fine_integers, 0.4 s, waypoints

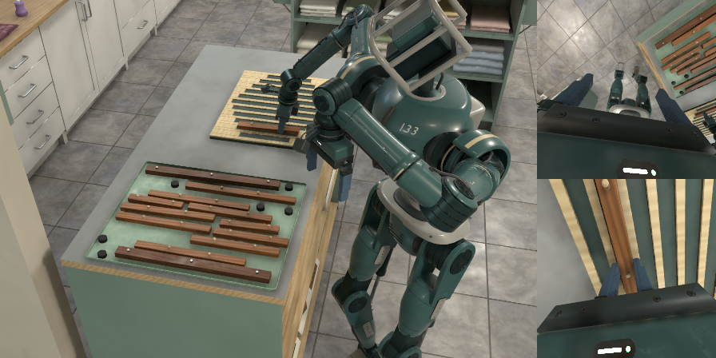R 77 -612 41, 6 -19 -98, -68 -73 10, 25. L 399 123 446, 0 0 -100, 0 -100 0, 110. Base. Camera 1015 972 1297, -38 -68 -63, -87 49 -1
7709,-61223,4137,27728,-10781,1840,2513,39859,12257,44627,31413,16,0,11000,0,0,0

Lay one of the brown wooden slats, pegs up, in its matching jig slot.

8149,-61558,3649,27587,-10707,1994,45,39818,12284,44642,31411,14,4,11000,-1,0,0
